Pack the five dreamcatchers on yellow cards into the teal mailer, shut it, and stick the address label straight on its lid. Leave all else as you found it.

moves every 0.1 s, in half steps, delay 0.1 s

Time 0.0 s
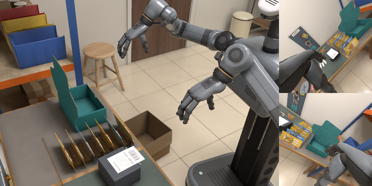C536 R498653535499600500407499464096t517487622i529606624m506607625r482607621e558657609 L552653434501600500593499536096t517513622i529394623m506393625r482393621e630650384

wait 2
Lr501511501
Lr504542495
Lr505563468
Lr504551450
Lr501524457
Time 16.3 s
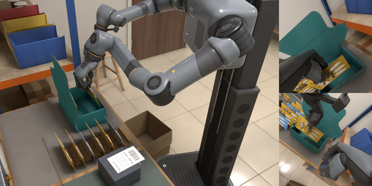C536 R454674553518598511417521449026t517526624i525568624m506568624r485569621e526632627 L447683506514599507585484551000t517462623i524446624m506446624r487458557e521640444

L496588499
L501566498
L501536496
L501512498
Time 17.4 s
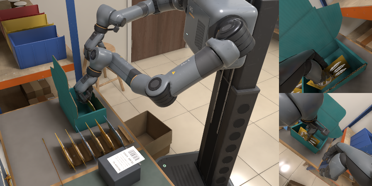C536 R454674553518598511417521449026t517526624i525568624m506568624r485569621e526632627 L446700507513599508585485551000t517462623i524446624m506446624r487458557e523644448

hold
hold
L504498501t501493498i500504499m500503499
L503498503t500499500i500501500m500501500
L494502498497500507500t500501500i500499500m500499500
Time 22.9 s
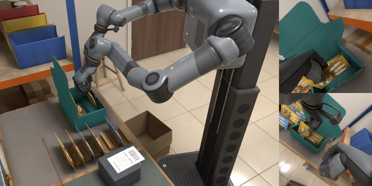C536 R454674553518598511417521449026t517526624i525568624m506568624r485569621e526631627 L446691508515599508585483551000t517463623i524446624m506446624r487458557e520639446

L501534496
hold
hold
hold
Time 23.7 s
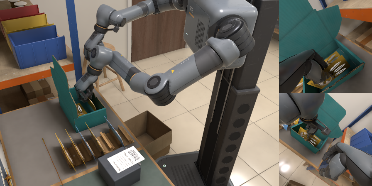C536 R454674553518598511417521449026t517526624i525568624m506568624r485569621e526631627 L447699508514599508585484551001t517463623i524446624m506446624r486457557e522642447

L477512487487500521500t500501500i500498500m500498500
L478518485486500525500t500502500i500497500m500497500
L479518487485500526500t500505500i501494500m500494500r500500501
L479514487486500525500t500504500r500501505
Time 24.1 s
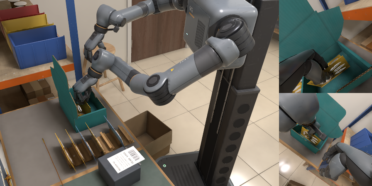C536 R454674553518598511417521449026t517526624i525568624m506568624r485569621e526632627 L442701505500600500586500551005t517465623i524443624m506444624r487458557e522641447

L482492491492500514500t500502500m500496500r500501505
L491466490i500498500r500501506
L507438481503500493500r500501505
L525424469509500484500e501476444
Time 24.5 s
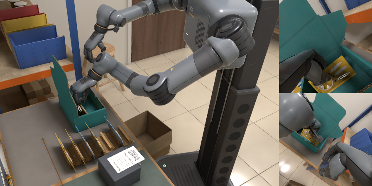C536 R454674553518598511417521449026t517526624i525568624m506568624r485569621e526632627 L438700502489599493585513551014t516469623i525438624m506438624r487459563e521641447

L542442444508500486500r500500502e518484423
L553470420506500491500e538496410
L560490410505500493500e552502407
L560494408503500493500e557498411
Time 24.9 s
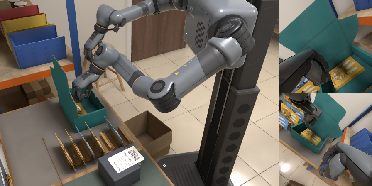C536 R454674553518598511417521449026t517526624i525568624m506568624r485569621e527631627 L447688491497600499586503551015t516469623i525437624m506438624r487460566e525638432

L559494407503500493500e562492415
L558494409503500493500e567486419
L558494409502500494500e571480425
L552496409502500494500e571472431
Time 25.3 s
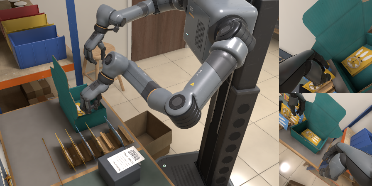C536 R454674553518598511417521449026t517526624i525568624m506568624r485569621e526632627 L459687472501600501586498551015t516469623i525437624m506438624r487460567e539637413

L519502409
L486512417501500496500
L470538445
L472564474
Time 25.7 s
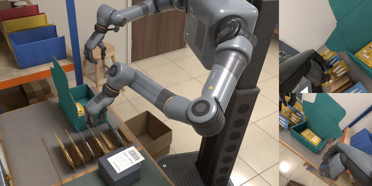C536 R455674553518598511417521449026t517526624i525568624m506568624r485569621e526632627 L464687453504600503586495551015t516469623i525437624m506438624r487460567e551632402

L487568495
L503554503
L507530505
L504510501
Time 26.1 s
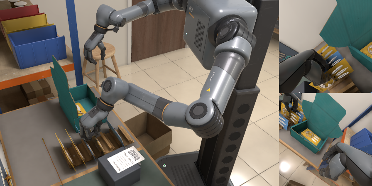C536 R454674553518598511417521449026t517526624i525568624m506568624r485569621e526632627 L461699449505600503586494551015t516469623i525437624m506438624r487460567e551636404

Lm500499501
hold
Lt500498500i500502500m500501501
Lt500495500i500504500m500504500
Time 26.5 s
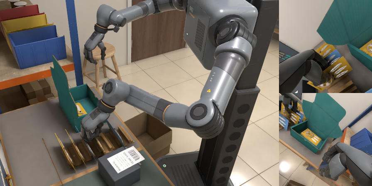C536 R454674553518598511417521449026t517526624i525568624m506568624r485569621e526632627 L461701450505600503586494551014t516469623i525437624m506439624r487460567e551637405

Li500504500m500505500
Lt500498500i500504500m500505500
Lt500501500i500504500m500505500
Li500505500m500505500
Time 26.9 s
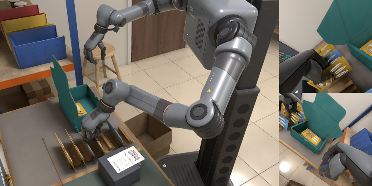C536 R454674553518598511417521449026t517526624i525568624m506568624r485569621e526632627 L461701450505600503586494551007t516466624i525442624m506444624r487460567e551637405

Li500505500m500504500
Lt500498500i500502500m500501500
Lt501492498i500501499m500502498r500500499
Lt502486496i500503498m500504497r500500497
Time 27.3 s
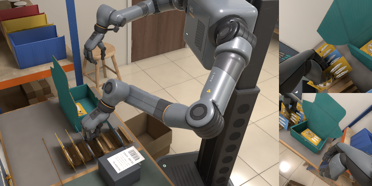C536 R454674553518598511417521449026t517526624i525568624m506568624r485569621e526632627 L461701450505600503586494551004t516467624i524447625m506447625r487460566e551637405

L500494500t502483494i500505497m500507496
L502466501t502485495r500500497e495482491
L506434502i500506498m500508496r500500497e495470485
L509414506498498499500r500500497e495466485
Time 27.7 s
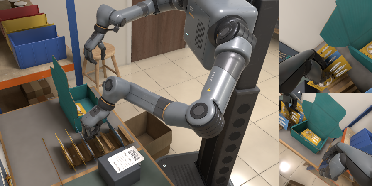C536 R454674553518598511417521449026t517526624i525568624m506568624r485569621e526632627 L462696450505600503586495551000t517464623i524446624m506447624r487460563e551635404

L511406511499500497500m500507497r500500497
L519420529503500493500r500500497
L522444552507500488500
L505472575507500488500t501486495r500499498
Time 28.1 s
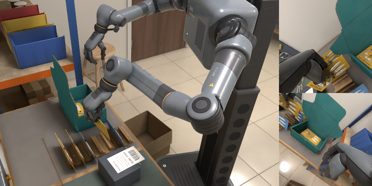C536 R454674553518598511417521449026t517526624i525568624m506568624r485569621e526631627 L465679454508600504585491552000t517464623i524446624m506448624r487460559e550629401

L483490590506500491500
L468500597e428514562
L461502597m500506497r500499499e428508568
L458500593501500498500
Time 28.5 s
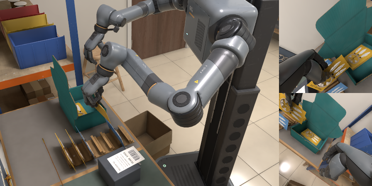C536 R454674553518598511417521449026t517526624i525568624m506568624r485569621e526631627 L461676474513599507585485551000t517464623i524446624m506448624r487459558e537632411

L461500592
L461500592
L461504592
L463520587e460496579
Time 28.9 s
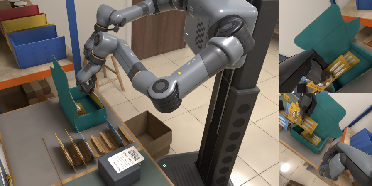C536 R454674553518598511417521449026t517526624i525568624m506568624r485569621e526632627 L452677494514599507584484551000t517464623i524446624m506448624r487458557e524633428

L468540575502500501500e472500571
L480568546e491514550
L491586518
L497578501
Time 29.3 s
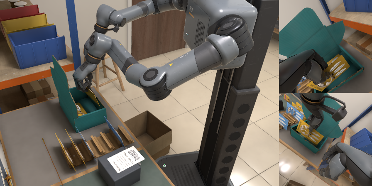C536 R454674554518598511417521449026t517526624i525568624m506568624r485569621e526632627 L446688508514599507584484551000t517464623i524446624m506448624r487458557e518633444

L501556496
L503530499
hold
hold
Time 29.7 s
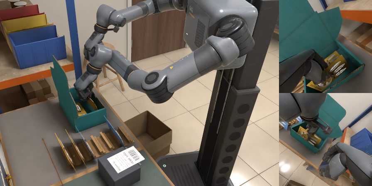C536 R454674553518598511417521449026t517526624i525568624m506568624r485569621e526631627 L447698508514599508585484551000t517464623i524446624m506448624r487458557e520638446

hold
L504498500t500490497i500505498m500505498r500499500
L508496501t500496499i500502499m500502499r500499500
L497500497495500507500t500501500i500499500m500499500r500501500
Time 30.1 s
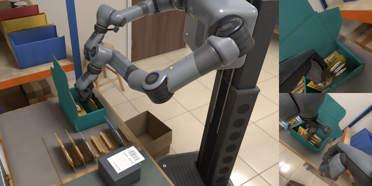C536 R454674553518598511417521449026t517526624i525568624m506568624r485569621e526631627 L447697508514599508585484551000t517464623i524446624m506448624r486457557e520638446

L484506491492500514500t500501500i500498500m500499500r500501500
L479512487487500521500t500501500i500498500m500498500
L477516487484500524500t500502500i500497500m500497500
L477518487485500526500t500505500i501494500m500494500r500500501
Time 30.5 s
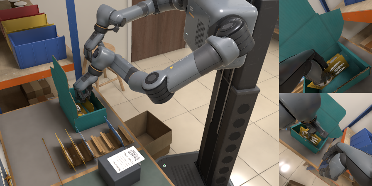C536 R454674553518598511417521449026t517526624i525568624m506568624r485569621e526631627 L444699505502600501586498552005t517466623i524444624m506446624r487458557e520638446

L477514487487500523500t500504500m500492500r500501505
L483494489492500514500t500501500i500496501e494492498
L491466490i500498501r500501506e493482486
L509442478505500493500r500501505e498478462
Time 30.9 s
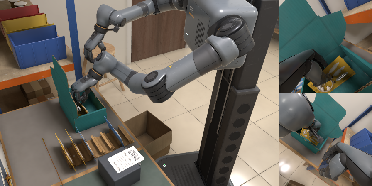C536 R454674553518598511417521449026t517526624i525568624m506568624r485569621e526632627 L439699503488599493585514551015t517470623i525438625m506438624r487459561e520639447

L527432464509500484500e507478440
L543452440509500484500r500500502e520488422
L551476421506500490500r500500501e537496412
L555490412503500493500e549498410
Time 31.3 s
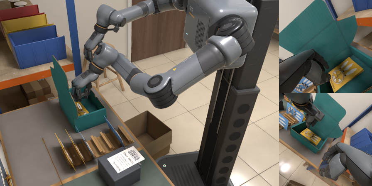C536 R454674553518598511417521449026t517526624i525568624m506568624r485569621e527632627 L446689493497600498586503551015t517469624i525438625m506438624r487460566e521635435

L556494413502500494500r500500501e556494415
L558496413502500494500e560490419
L556494415502500494500e563484424
L554494414502500494500e566480427
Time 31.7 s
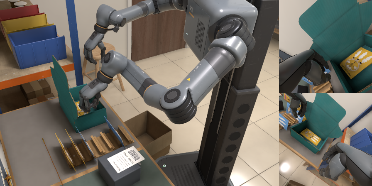C536 R454674553518598511417521449026t517526624i525568624m506568624r485569621e526631627 L458687474501600500586499551015t517469624i525438625m506438624r487460567e533634417

L547494413502500494500e565472433
L520496411502500494500
L488500411
L451504422
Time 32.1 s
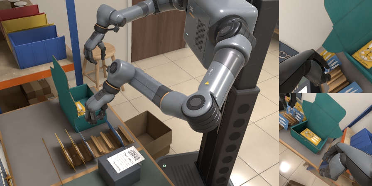C536 R454674553518598511417521449026t517526624i525568624m506568624r485569621e526632627 L465686455504600502586495551015t517469624i525438625m506438624r487460567e547628402

L424506437
L413506448e463490517
L415512453
L438534467500500500500
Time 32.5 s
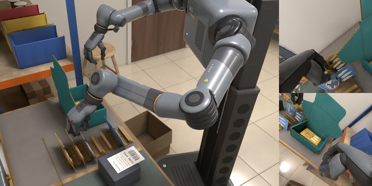C536 R454674553518598511417521449026t517526624i525568624m506568624r485569621e526631627 L449687442505600502586495551015t517469624i525438625m506438624r487460567e545625402

L468560483
L491564496
L505552504
L507530505
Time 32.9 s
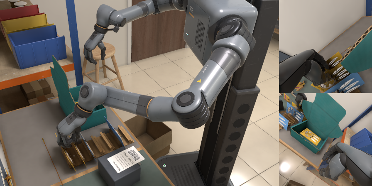C536 R454674553518598511417521449026t517526624i525568624m506568624r485569621e526631627 L443699438506600503586494551015t517469624i525438625m506438624r487460567e540629407

L503510503
L502502501
hold
Lt500497500i500504500m500502501
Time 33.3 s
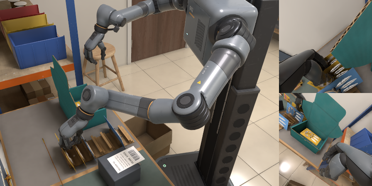C536 R454674553518598511417521449026t517526624i525568624m506568624r485569621e526631627 L443701439505600503586494551015t517469624i525438625m506438624r487460567e541631408

L501500496t500495500i499506500m500504501
L504500495i499506500m500505500
Lt500495500i499507499m500506499
L501500498t500501500i499506500m500506500
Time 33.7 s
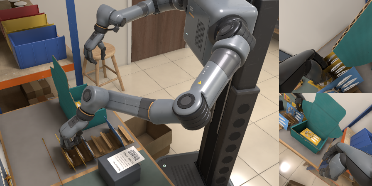C536 R454674553518598511417521449026t517526624i525568624m506568624r485569621e526631627 L444701439505600503586494551006t517465624i524444625m506442625r487460567e541631408

L501500498m500505500
Lt500496499i500502499m500500499
Lt501488497i500503498m500501498r500500498
L503494499t502482494i500505497m500503497r500500497
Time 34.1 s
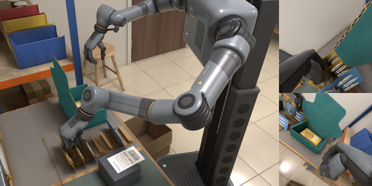C536 R454674553518598511417521449026t517526624i525568624m506568624r485569621e526631627 L444701438505600503586494551003t517466624i524447625m506446624r487460567e542631407

L507468492t502483494i499508496m500506497
L515438484i499509496m500507497r500500497e516466472
L521418480t501486495r500500497e520454465
L526410484r500500497e522452468
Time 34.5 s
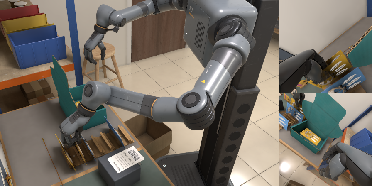C536 R454674553518598511417521449026t517526624i525568624m506568624r485569621e526632627 L446693436505600503586495551000t517462623i524446625m506446624r487460563e544628404

L538420509501500498500r500500497
L552440532503500497500
L568468551505500493500r500499497
L575488560504500491500
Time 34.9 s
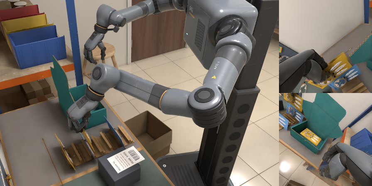C536 R454674553518598511417521449026t517526624i525568624m506568624r485569621e526631627 L455677439505600504585493552000t517462623i524446625m506446624r487460560e549620398

L567498574504500491500
L548500584506500491500r500499499e480512513
L514500594
L482500598501500496500
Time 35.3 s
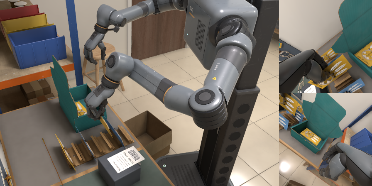C536 R454674553518598511417521449026t517526624i525568624m506568624r485569621e526632627 L468676453511599507585487551000t517462623i524446625m506446624r487459558e549621398

L464500600t502486495r500499499
L459500598501500498500
L458500595501500498500e430512573
L458500593e435504575
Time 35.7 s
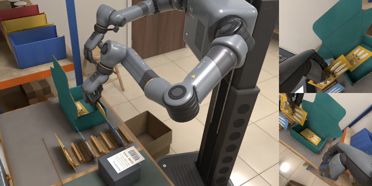C536 R454674553518598511417521449026t517526624i525568624m506568624r485569621e526632627 L460676477513599507585485551000t517462623i524446625m506446624r486457557e534627411

L458498595e440502580
L458502595503500499500e448502582
L459514591e455502585
L462530584
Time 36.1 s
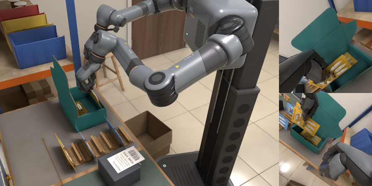C536 R454674553518598511417521449026t517526624i525568624m506568624r485569621e526632627 L451677497514599508584484551000t517462623i524446625m506446624r486457556e521627429

L475560557
L488582525
L498578506
L501558498
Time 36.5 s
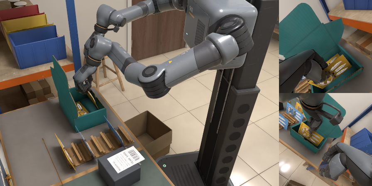C536 R454674553518598511417521449026t517526624i525568624m506568624r485569621e526631627 L447690508514599508584484551000t517462623i524446625m506446624r486457556e516631443

L501530496
hold
L500500500
hold
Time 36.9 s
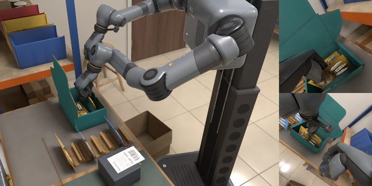C536 R454674553518598511417521449026t517526624i525568624m506568624r485569621e526631627 L447696508514599508585484551000t517462623i524446625m506446624r486457556e518634444

Lt501489497i499507498m500504498
L504498500t500496499i500502499m500502499
L507496503499500502500t500501500i500499500m500499500
L497500497495500507500e496494499
